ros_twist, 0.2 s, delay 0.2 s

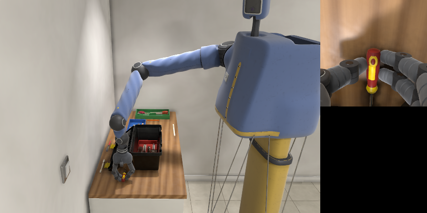R 721 -83 22, 1 0 -100, 99 -16 1, 15, tips 0 -20 176, 15 18 178, -15 18 177. Base. Camera 718 1294 1061, -14 -91 -39, -99 15 1

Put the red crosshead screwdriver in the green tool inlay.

twist: {linear: {x: 0.017, y: 0.119, z: 0.001}, angular: {x: 0.01, y: 0.01, z: 0.00}}
gripper: {position: 0.000}
thumb: {thumb_x: 0.000, thumb_y: 0.000, thumb_z: 0.000}
index: {index_x: 0.000, index_y: 0.000, index_z: 0.000}
middle: {middle_x: 0.000, middle_y: 0.000, middle_z: 0.000}
cmd_vel: {linear: {x: 0.000, y: 0.000}, angular: {z: 0.00}}
